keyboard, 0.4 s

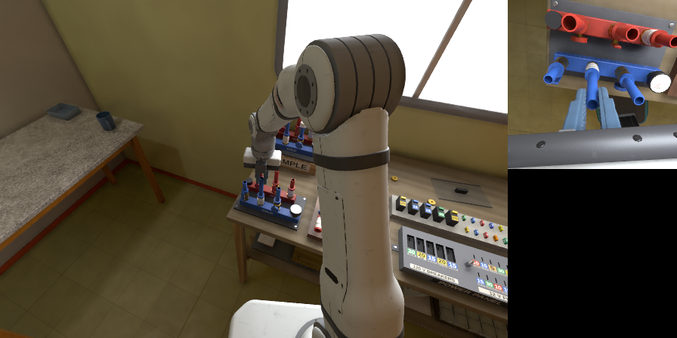R 26 591 523, 0 100 -1, 99 0 -14, 14. Base. Camera 744, 0 72 70, 100 0 0

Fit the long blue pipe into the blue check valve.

> f10 x14
